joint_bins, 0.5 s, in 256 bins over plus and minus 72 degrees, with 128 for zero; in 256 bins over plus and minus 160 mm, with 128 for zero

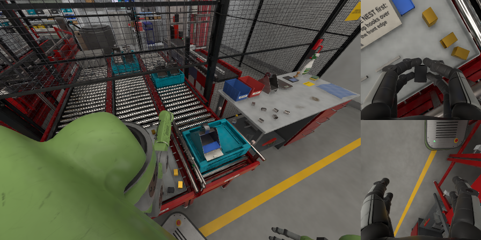R joints 19 -37 62 93 108 162 -1, 355 -291 171, 0 0 -100, 0 100 0, 126, tips 18 -74 147, 18 74 147, -18 74 147, -18 -74 147. L joints 40 0 48 44 125 109 -44, 385 568 73, -18 29 -94, 85 53 0, 1, tips 19 11 143, 18 -6 142, -18 -20 146, -18 20 146. Torso joints 798. Base. Head 43 46. Camera 92 56 847, 51 48 -72, 68 -73 0

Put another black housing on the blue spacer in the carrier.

128 128 128 128 128 128 128 255 128 128 128 128 128 128 128 128 128 128 128 128 136 120 131 134 136 117 107 2 128 128 128 128 128 128 128 128 128 128 128 128 128 128 128 128 128 128
